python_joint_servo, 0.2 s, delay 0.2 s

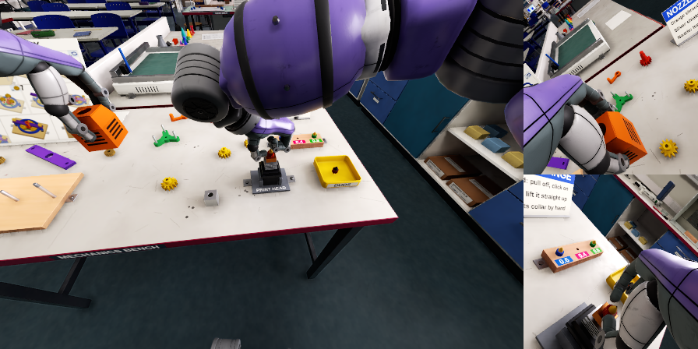R joints 144 0 -108 94 -97 105 -39, 506 23 96, 5 -7 -100, 61 -79 9, 10, tips 18 29 106, 19 64 108, 7 43 66, -10 41 58. L joints 140 85 -75 133 79 -93 58, 427 320 207, 0 0 -100, -97 -24 0, 45, tips 16 -19 125, 24 -78 126, 6 -78 125, -10 -44 55. Torso joints 303. Camera 196 9 378, 66 8 -75, 12 -99 0
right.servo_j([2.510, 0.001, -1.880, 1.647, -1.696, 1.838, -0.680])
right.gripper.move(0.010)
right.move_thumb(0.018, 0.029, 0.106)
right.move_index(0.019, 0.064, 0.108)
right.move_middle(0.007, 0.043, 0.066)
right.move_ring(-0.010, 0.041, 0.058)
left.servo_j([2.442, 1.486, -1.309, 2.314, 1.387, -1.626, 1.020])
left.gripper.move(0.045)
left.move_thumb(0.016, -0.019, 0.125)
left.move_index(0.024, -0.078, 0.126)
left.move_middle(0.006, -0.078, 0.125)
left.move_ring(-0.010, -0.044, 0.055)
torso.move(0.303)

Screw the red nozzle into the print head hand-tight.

right.servo_j([2.560, 0.317, -1.908, 2.043, -2.070, 1.361, -1.290])
right.move_index(0.018, 0.065, 0.108)
right.move_middle(0.006, 0.043, 0.073)
right.move_ring(-0.010, 0.040, 0.065)
left.servo_j([2.443, 1.486, -1.308, 2.314, 1.387, -1.627, 1.019])
left.gripper.move(0.029)
left.move_thumb(0.017, -0.038, 0.121)
left.move_index(0.023, -0.068, 0.124)
left.move_middle(0.006, -0.070, 0.123)
